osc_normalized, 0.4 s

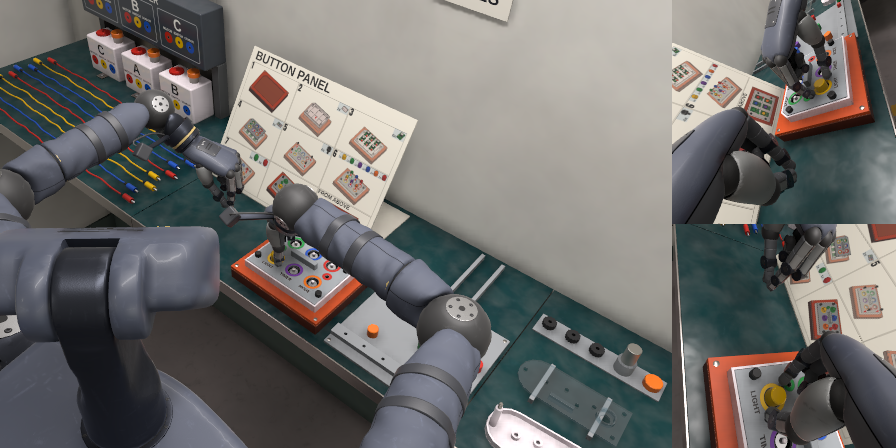R 553 181 912, 0 1 -100, 75 67 0, 16, tips 15 26 124, 15 68 126, 7 44 70, -10 40 63, -22 39 57. L 595 328 932, 5 -17 -98, -29 94 -18, 0, tips 14 -42 123, 17 -53 126, 6 -43 69, -10 -41 61, -21 -40 55. Camera -136 -293 1724, 67 34 -66, 51 -86 6

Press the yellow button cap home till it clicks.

[-0.005, -0.208, 0.162, 0.000, -0.001, -0.014, 0.67, 0.000, 0.000, 0.000, 0.000, 0.000, 0.000, -0.004, -0.001, 0.019, 0.000, 0.002, 0.010, 0.000, -0.001, 0.013, -0.087, -0.326, 0.047, 0.100, 0.046, 0.150, 1.00, 0.000, 0.000, 0.000, 0.000, 0.000, 0.000, 0.000, 0.000, 0.000, 0.000, 0.000, 0.000, 0.000, 0.000, 0.000]
